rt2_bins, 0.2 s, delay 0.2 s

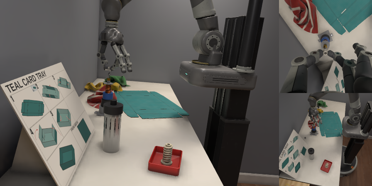R 518 6 239, 0 0 -100, -85 53 0, 11, tips 0 -19 176, 30 95 176, 0 16 178, -30 99 175. Camera 456 1182 405, -8 -97 -24, -100 6 8

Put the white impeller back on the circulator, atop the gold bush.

0 130 128 126 131 137 128 255 128 128 128 128 128 128 128 128 128 128 129 127
